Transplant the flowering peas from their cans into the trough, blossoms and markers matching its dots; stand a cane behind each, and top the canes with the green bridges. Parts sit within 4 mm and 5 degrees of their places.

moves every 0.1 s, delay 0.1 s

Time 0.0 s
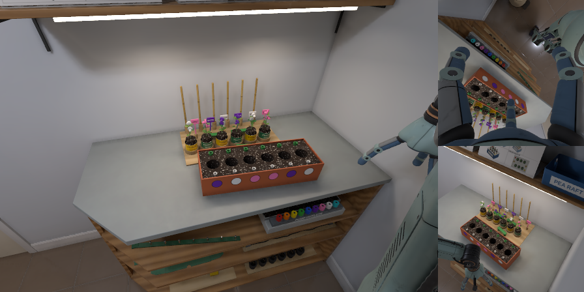C540 R609597339500600500412500452142t500418647i571541647m429541647e550515277

hold
R500497500
R499489501e501489499
R499482501e502479499
R499481502501500500500e502475499
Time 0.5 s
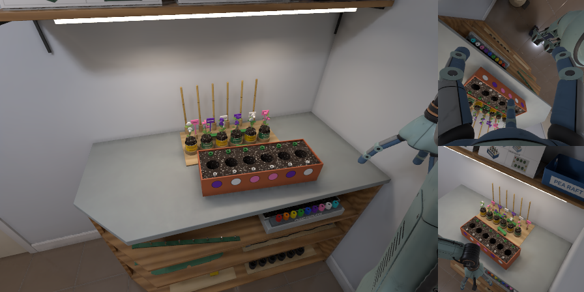C540 R608596339500600500412500452142t500418647i571541647m429541647e550516278

R499490502500500500500e503482500
R501496498499500500500
R502500497
hold
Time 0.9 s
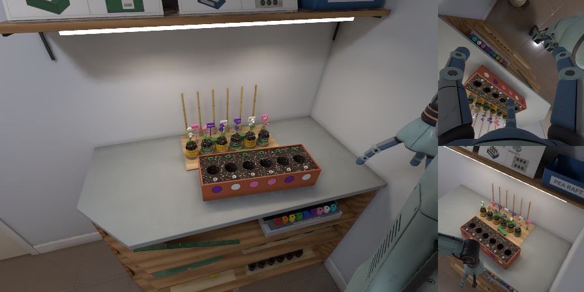C540 R608598339500600500413499452142t500418647i571541647m429541647e551514277

R501499499
hold
B501500499
B505496489
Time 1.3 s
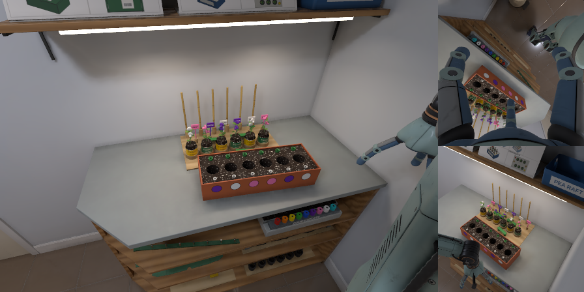C540 R608598339500600500413499452142t500418647i571541647m429541647e551514277

B512489472
B520482455
B525478445
B525477443
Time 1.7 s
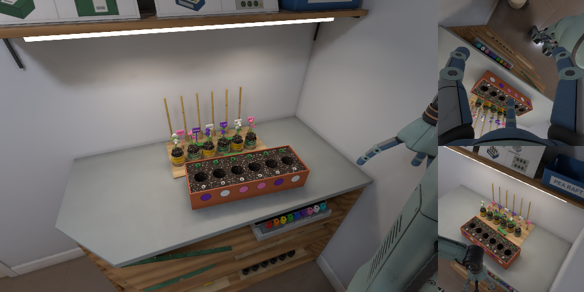C540 R608597339500600500412500452142t500418647i571541647m429541647e550514276

B522480449
B516486464
B508494482
hold
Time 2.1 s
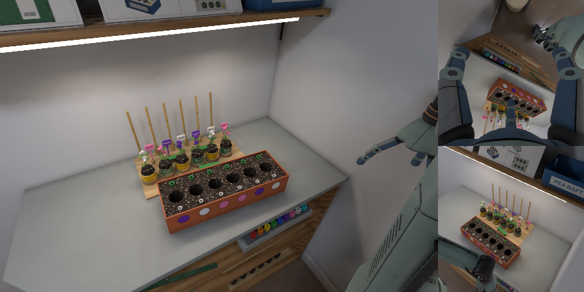C540 R608598339499600500412499452142t500418647i571541647m429541647e550514276

hold
hold
hold
hold
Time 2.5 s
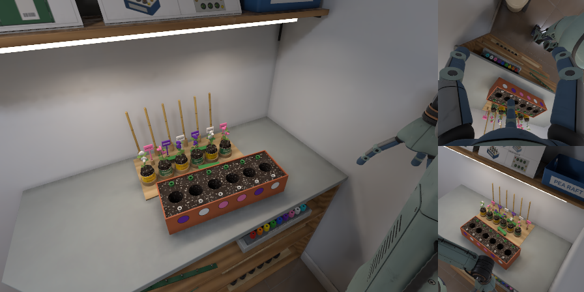C540 R608598339500600500412500452142t500418647i571541647m429541647e551514278

hold
hold
hold
hold
R493502506501501501500t500503500i497498500m503498500
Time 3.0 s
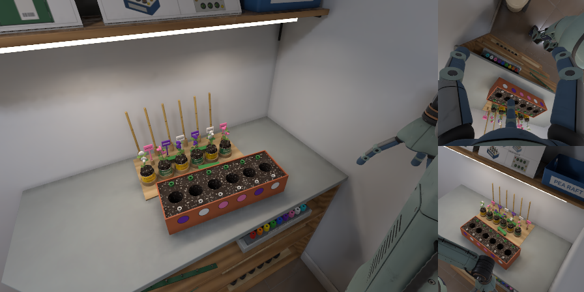C540 R608598339500600500412499452142t500418647i571541647m429541647e551514277

R485504513501502501500t500512500i490494500m510494500
R475506522502503502500i490494500m510494500
R467508529503504502500t500510499i491495499m509495499
R462510533503505503500t500507499i491495499m509495499
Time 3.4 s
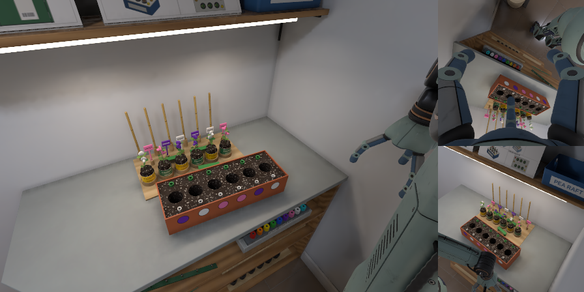C540 R602599345498600502411499454127t500428647i562536647m438536647e550515278

R460511534503505504500t500506500i490495500m510495500
R459511535504505504500t500505500i489494500m511494500
R459510536504505503500t500506500i489494500m511494500
R460510535504505503500t500507500i490494500m510494500
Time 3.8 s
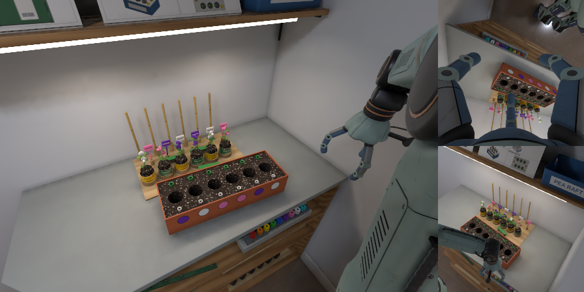C540 R584604360494600506408497461105t500436646i551530647m449530647e548516282

R459510535504505504500t500508500i490494500m510494500
R459510536504505504500t500509500i496497500m504497500
R460510535504505503500t500509500i496497500m504497500
R459510535504505504500t500509500i497498500m503498500
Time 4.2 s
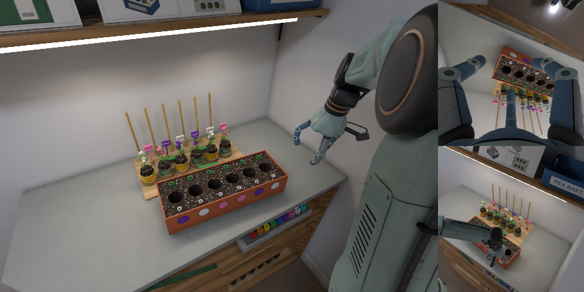C540 R566608375490599511406495468082t500446646i540523647m460523647e547518289

R460510535504505504500t500502500i499500500m501500500
R460511536504505503500t500508499i488493498m512493498
R459511536504506503500t500505500i498499500m502499500
R459510536504506504500
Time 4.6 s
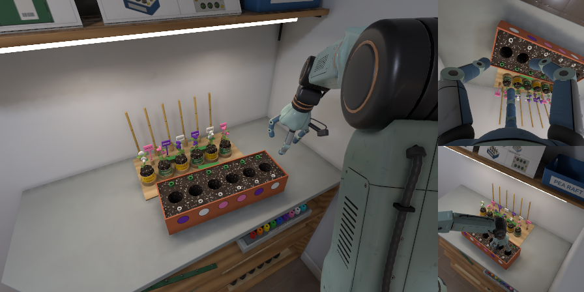C540 R548613390487598517404492475071t500453646i536521646m464521646e544522299

R460510535504505504500
R460510535504505504500
R460510536504505503500
R460510536504505503500
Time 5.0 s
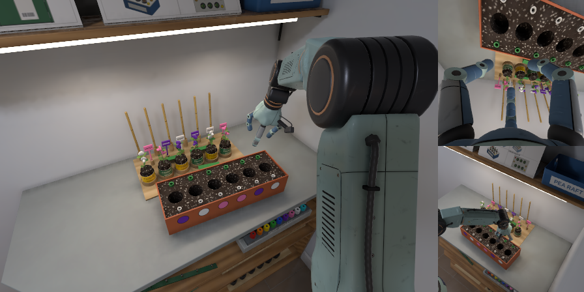C540 R530617406484596523402488482067t500458646i536520647m464520647e539528309

R459511536504505504500
R460511535505505504500
R460511535505505503500
R460510535504505503500
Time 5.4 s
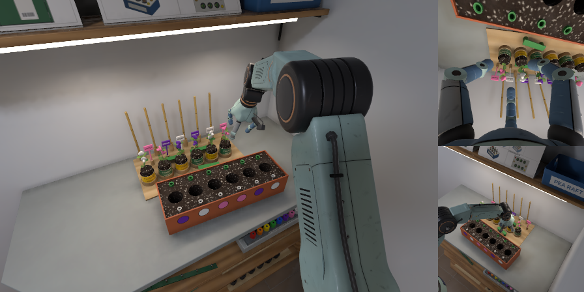C540 R512622421482594529402484489067t500458646i536521647m464521647e533537320

R461510535504505503500
R462510534504505504500
R466509531504505503500
R475507524503504502500
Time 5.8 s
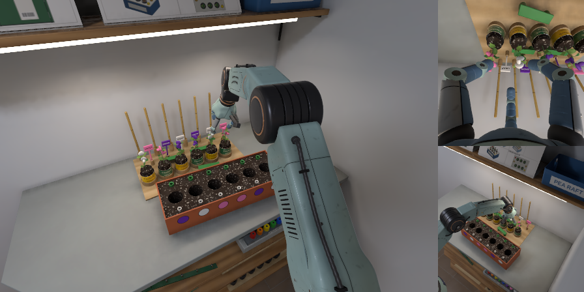C540 R494627436480592535402480496067t500458646i536521647m464521647e525551331

R483504516502502502500
R492501508
hold
hold
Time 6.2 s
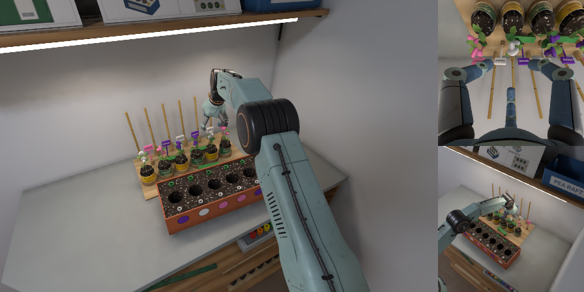C540 R486629443479590538402478499067t500458646i536521647m464521647e521561336

hold
hold
R499509499
R498519498
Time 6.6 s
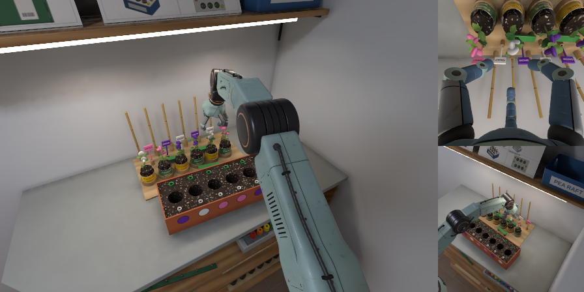C540 R486629443479590538403478499067t500458646i536521647m464521647e521561336

R499530498
R500538499
R500542500
R499540500
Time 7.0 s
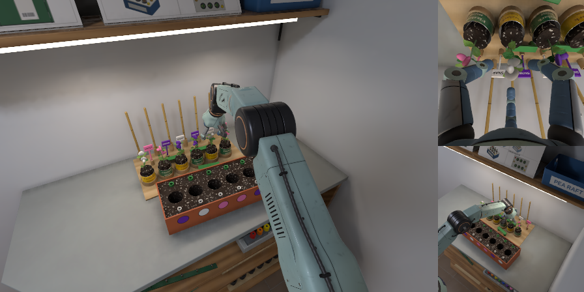C540 R485643443479590538403478499067t500458646i536521647m464521647e520563337

R500532500
R500524500
R500518500
R500514500
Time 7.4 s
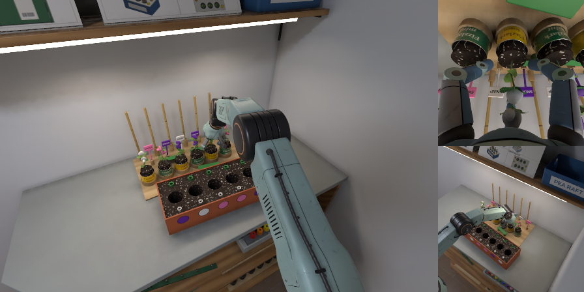C540 R485656443479590538403478499067t500458646i536521647m464521647e520569340

R500508500
R500502500
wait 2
Rt500506500i495497500m505497500
Rt500512500i490494500m510494500
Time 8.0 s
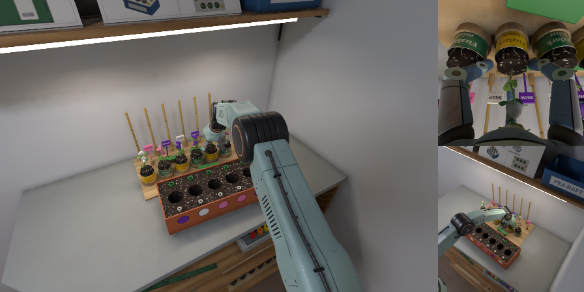C540 R485659442479590538403478499067t500458646i536521647m464521647e519571340

Rt500512500i490494500m510494500
Rt500501500i497499500m502499500
Rt500502499i495496498m503498499
Rt500503498i494494497m503498498
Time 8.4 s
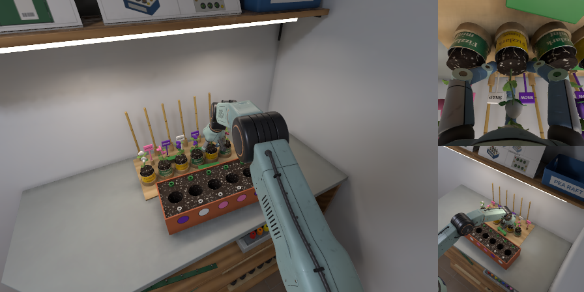C540 R485659442479590538403478499051t500466647i530519647m473515647e519571340

Rt500508498i493493497m506496498
Ri494494498
hold
Rt500506499
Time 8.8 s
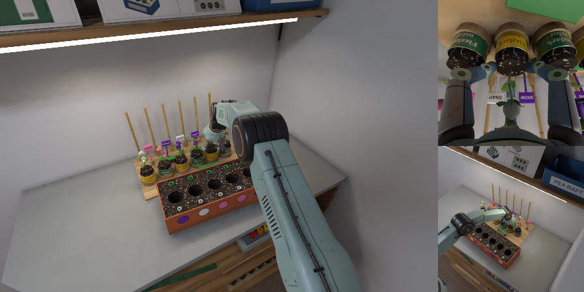C540 R485659442479590538403478499046t500466646i528518646m477513645e519571340

Ri495492498m501500500
R500498500
R500490500
R501480500
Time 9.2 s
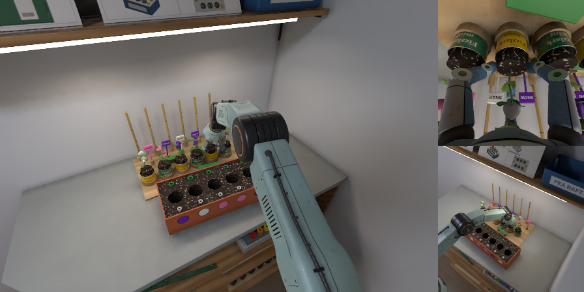C540 R485659442479590538403478499045t500466647i528518646m478512645e519571340

R501469500
R502463499
R508465494500503500500
R517471487500505500500
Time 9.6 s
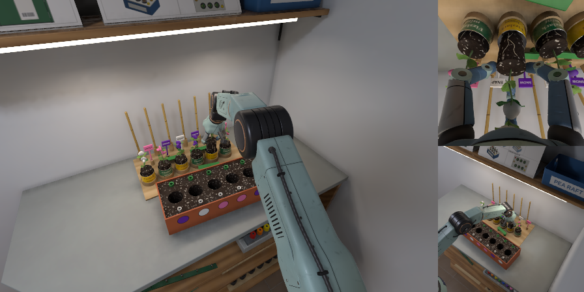C540 R486647443479590538403478499045t500466647i528518646m479512645e520565338

R529477479500506500500
R539482472500506500500
R544487469499506500500i495492498
R545490470499507500500
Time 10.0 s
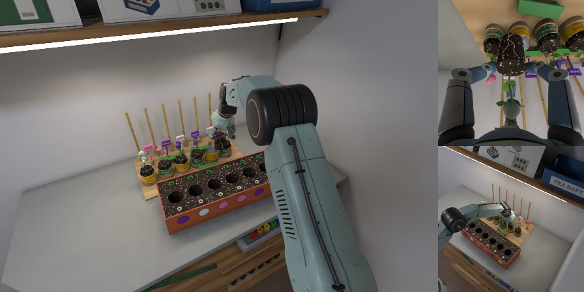C540 R498636434482590540403477507045t500466647i528518646m479512645e526549329

R547493470499506500500
R547496471499506500500
R548498472500506499500
R548499472500506499500
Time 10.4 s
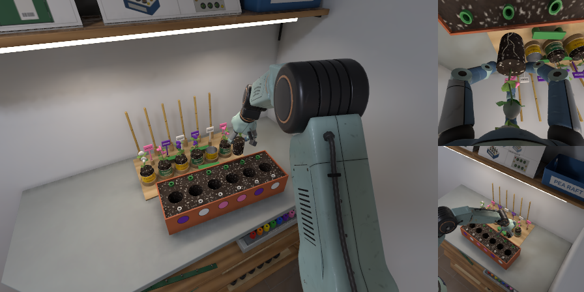C540 R518633421485590542404477516045t500466647i528517646m479512645e534536318

R545500474499506500500i496492498
R542500476499505500500
R532500482499504499500
R521500488
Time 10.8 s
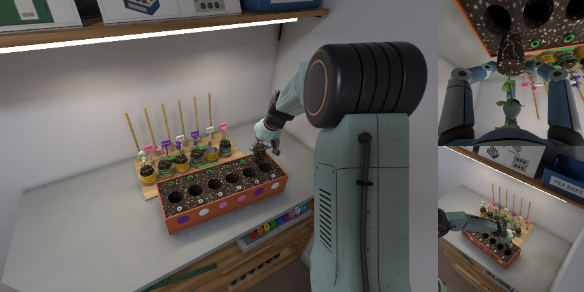C540 R538633410489590543406477524046t500466647i529517646m479512645e541529310

R510500495
R503500499500501500500
hold
hold
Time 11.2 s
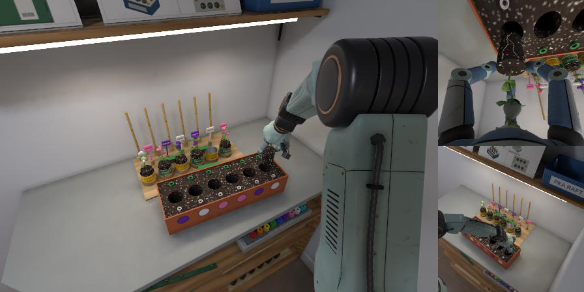C540 R544633407491590543406477527046t500466647i529517646m479512645e543527308

hold
R500507500
R500514500
R500521500
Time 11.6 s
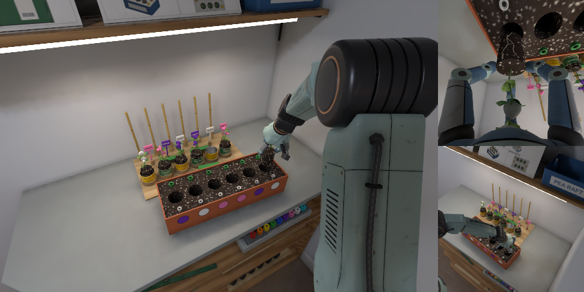C540 R544635407491590543406478527046t500466647i529517646m479512645e543528309

R500525500
R500526500
R500524500
R500519500
